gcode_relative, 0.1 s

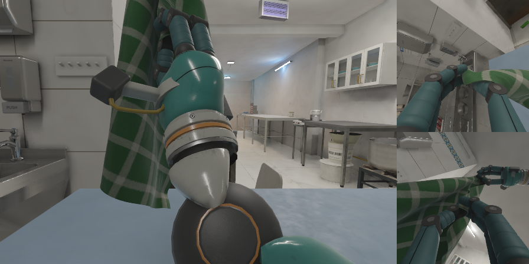R 458 36 1204, 58 23 78, -63 -48 61, 0, tips 0 -3 146, 12 1 146, -12 5 147. L 525 78 1433, 71 60 -37, 3 -54 -84, 0, tips 0 7 146, 12 0 147, -12 -3 146. Base. Head 0 7. Camera 200 0 1108, 99 0 -12, 0 -100 0

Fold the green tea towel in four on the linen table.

T1 G91 G1 X-3.9 Y-2.9 Z1.0 A0.9 B0.8 C2.6 S0.0
T2 G91 G1 X-0.5 Y0.6 Z-0.8 A0.4 B0.4 C-0.6 S0.0
